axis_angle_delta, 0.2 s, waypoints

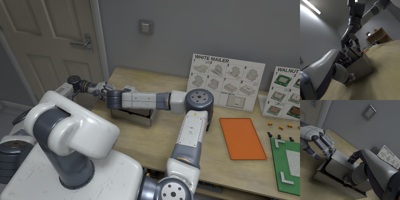R 560 55 105, 24 -2 -97, 97 -8 24, 50, tips 14 13 124, 23 77 125, 6 79 125, -10 41 62, -21 39 56. L 585 154 58, -4 -78 -63, 4 63 -78, 31, tips 15 -24 124, 21 -70 126, 4 -70 125, -13 -70 122, -27 -72 109. Base. Camera -141 -211 894, 67 15 -72, 24 -97 2

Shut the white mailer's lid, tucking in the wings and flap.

right position: 0.4 0.0 -0.6; rotation: -0.95 0.32 0.00 0.5; gripper: 3.5; thumb: 0.1 0.8 0.0; index: 0.0 0.0 0.1; middle: 0.0 -0.1 0.0; ring: 0.0 0.0 0.0; little: 0.0 0.0 0.0
left position: 0.1 -0.1 -1.1; rotation: 0.87 0.48 0.04 1.3; gripper: 1.5; thumb: 0.0 0.0 0.0; index: 0.0 0.9 -0.2; middle: 0.1 0.8 -0.2; ring: 0.0 0.0 0.0; little: 0.0 0.0 0.0
base: 0.0 0.0 0.0
